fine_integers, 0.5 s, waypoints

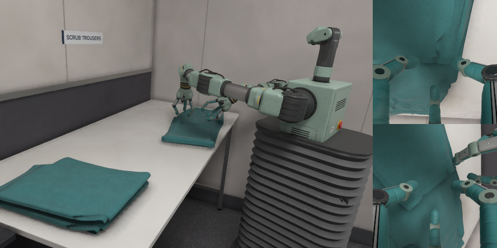R 583 -23 891, 63 43 -64, 77 -37 51, 57, tips 0 -36 147, 31 18 147, -32 18 147. L 691 58 890, 14 -17 -98, 43 90 -9, 57, tips 0 37 147, 32 -18 147, -31 -18 147. Base. Camera -292 1182 1299, 62 -73 -31, -74 -66 8
58333,-2294,89064,22021,17241,13047,5669,0,-3647,14689,3123,1825,14698,-3153,1819,14674,69101,5774,89045,6377,28877,-2019,5690,0,3654,14662,3151,-1836,14673,-3142,-1826,14667,0,0,0

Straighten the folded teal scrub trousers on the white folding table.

56296,-4577,93503,22019,17246,13034,5874,0,-3746,14688,3187,1892,14697,-3248,1861,14671,68237,6122,94487,6375,28879,-2006,5954,0,3786,14663,3251,-1881,14670,-3208,-1891,14666,5,-4,-1
